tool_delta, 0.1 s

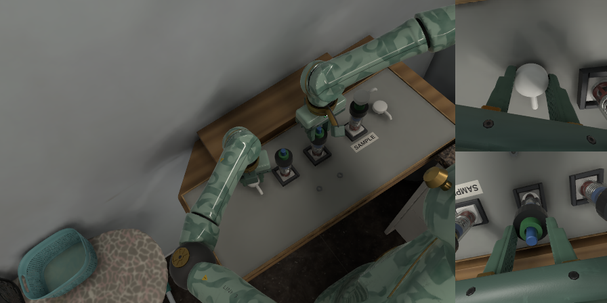R 81 828 467, -1 100 0, -86 -1 -51, 38. L -107 937 390, 0 100 0, 98 0 19, 37. Base. Camera 978, -17 87 45, 98 19 0

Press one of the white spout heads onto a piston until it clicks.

R500500481 L501500482500500499490 B500500500
